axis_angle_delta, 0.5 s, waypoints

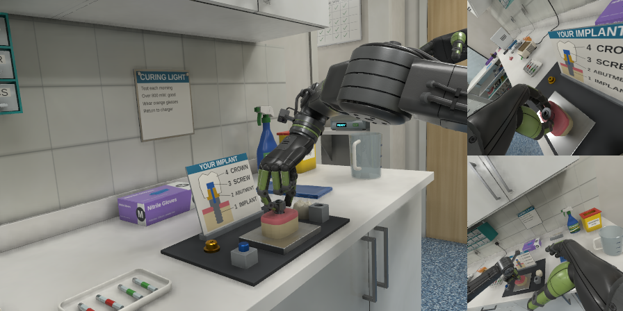R 480 -146 357, 9 89 -45, 99 -11 -2, 96, tips 15 -12 123, 21 106 124, 4 106 125, -13 107 122, -28 104 102. L 598 244 84, 0 0 -100, -14 -99 1, 23, tips 15 -29 124, 24 -67 125, 6 -66 125, -10 -40 66, -21 -39 59. Camera 77 753 292, 79 -60 -14, -61 -79 -7

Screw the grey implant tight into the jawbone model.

right position: -0.1 0.0 0.0; rotation: -0.54 -0.84 -0.02 0.1
left position: -0.1 0.1 0.0; rotation: 0.02 0.02 -1.00 5.5; gripper: 0.5; thumb: 0.1 -1.1 -0.3; index: -0.1 0.5 -0.1; middle: 0.0 0.5 -0.2; ring: 0.0 0.0 -0.2; little: 0.0 0.0 -0.2
